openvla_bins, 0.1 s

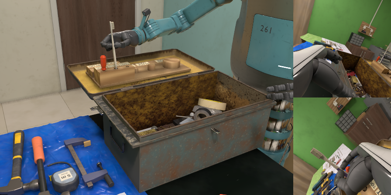R -114 -165 972, -13 52 -84, -98 4 18, 0, tips 18 37 106, 19 53 107, 7 45 62. L 351 -23 755, -61 3 80, 78 -16 60, 96, tips 15 12 123, 21 -106 124, 4 -106 125. Base. Camera 1321, 2 -89 -45

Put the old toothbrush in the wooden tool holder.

128 129 128 128 128 128 0 128 128 128 128 128 128 128 128 128 128 128 128 128 128 128 255 128 128 128 128 128 128 128 128 128 128 128 128
